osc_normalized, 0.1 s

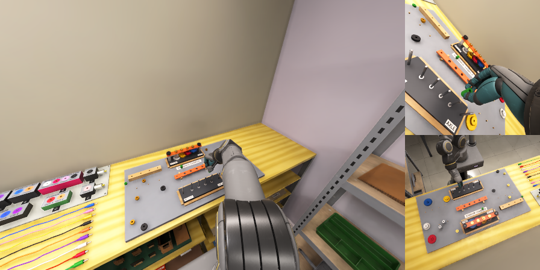R 419 -102 129, 1 0 -100, 100 7 1, 7, tips 12 30 105, 20 48 106, 6 49 105. Base. Camera 19 121 624, 76 -35 -55, -42 -91 0

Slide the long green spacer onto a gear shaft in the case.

[-0.009, -0.014, -0.011, 0.001, 0.000, -0.016, 1.00, 0.000, 0.000, 0.000, 0.000, 0.000, 0.000, 0.000, 0.000, 0.000, 0.000, 0.000, 0.000]
